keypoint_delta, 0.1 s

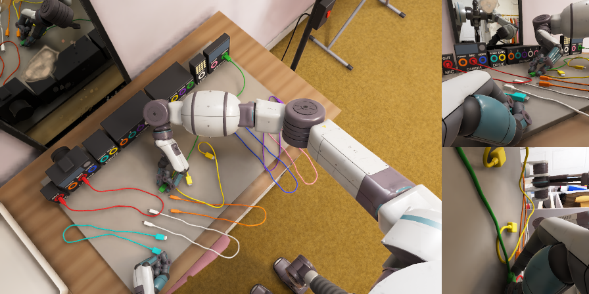R -192 1066 216, -44 63 -63, 80 -4 -60, 3, tips 21 42 153, 23 77 157, 9 54 92. L -187 1101 -30, 31 81 50, 53 28 -80, 0, tips 48 -79 126, 30 -53 80, 8 -50 80. Base. Camera 1095, 0 95 31, 100 0 0

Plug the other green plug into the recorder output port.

R498494500503501498496501504t502520493i505472490m500500496 L498512500505496501505496501t499499499i500500500m500502502 B500500500
